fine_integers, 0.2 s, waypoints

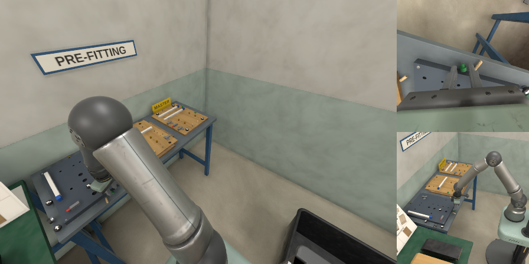R 535 52 19, 13 5 -99, -40 92 0, 25. Base. Camera -14 84 674, 49 -60 -63, -78 -63 0
53522,5173,1876,-6147,29372,376,2500,0,0,0

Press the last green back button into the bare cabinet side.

53526,5181,1626,-6145,29376,387,2500,4,2,0
